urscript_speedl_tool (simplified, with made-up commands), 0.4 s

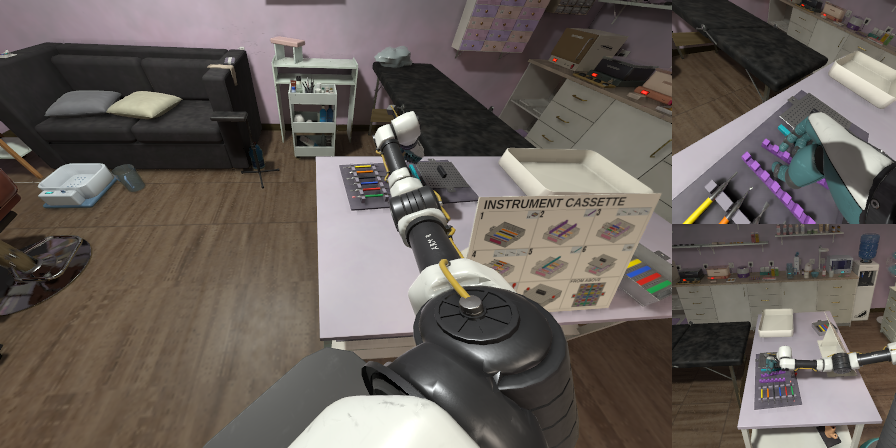R 272 476 762, -18 94 29, 90 3 44, 9, tips 15 30 124, 15 63 125, 6 44 75, -10 40 66, -22 39 60. Base. Head -40 45. Camera 553, 3 75 66, 100 -4 0

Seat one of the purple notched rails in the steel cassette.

speedl(in_tool([-0.051, 0.048, -0.033, -0.19, -0.06, 0.33]), a=5)
rq_move(231)
set_thumb([0.000, 0.000, 0.000])
set_index([0.000, 0.000, 0.000])
set_middle([0.000, 0.000, 0.000])
set_ring([0.000, 0.000, 0.000])
set_little([0.000, 0.000, 0.000])
set_base([0.000, 0.000, 0.000])
set_head([0.00, 0.00])
